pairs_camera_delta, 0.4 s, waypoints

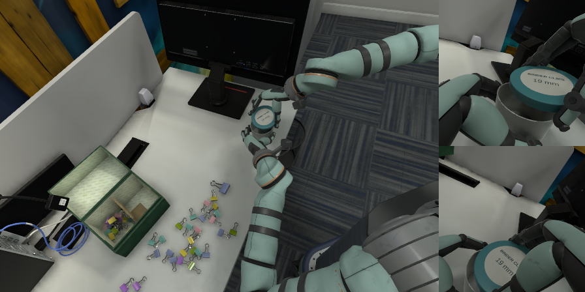R 131 -84 716, -14 73 67, -77 -51 39, 69, tips 11 -5 105, 20 82 106, 2 72 105. L 132 -44 753, 47 -46 76, 88 34 -34, 58, tips 16 -4 105, 17 -75 106, 3 -74 106. Camera 676, -11 -55 -83

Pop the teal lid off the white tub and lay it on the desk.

R: position x=+1 y=-6 z=-6 rotation rx=+0.0 ry=-0.1 rz=+0.0 grip=-15 thumb thumb_x=+4 thumb_y=+33 thumb_z=+2 index index_x=-3 index_y=-21 index_z=+2 middle middle_x=+2 middle_y=-10 middle_z=-2 | L: position x=+0 y=+1 z=+1 rotation rx=-0.2 ry=+0.2 rz=-0.1 grip=-15 thumb thumb_x=-1 thumb_y=-32 thumb_z=-6 index index_x=-1 index_y=+17 index_z=-1 middle middle_x=+1 middle_y=+9 middle_z=-1
